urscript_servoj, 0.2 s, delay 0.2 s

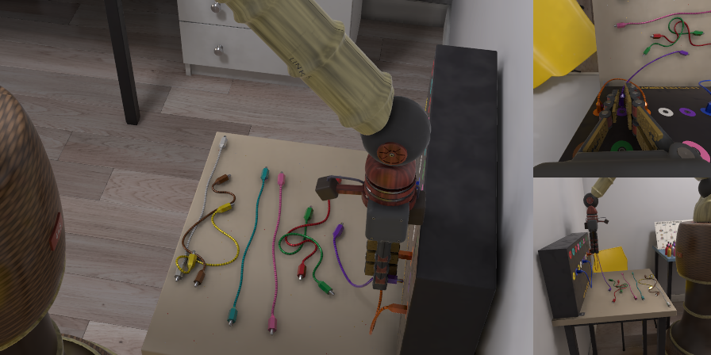R joints 8 37 27 72 0 41 -4, 709 -92 938, 3 0 -100, 8 100 0, 12. Torso joints 324. Camera 603 -798 1878, -5 68 -73, 100 7 -1
servoj([0.1368, 0.6517, 0.4744, 1.2581, 0.0033, 0.7198, -0.0635])
rq_move(232)
set_torso([0.324])

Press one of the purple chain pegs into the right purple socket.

servoj([0.1379, 0.6700, 0.4641, 1.2357, 0.0033, 0.7345, -0.0646])
rq_move(255)
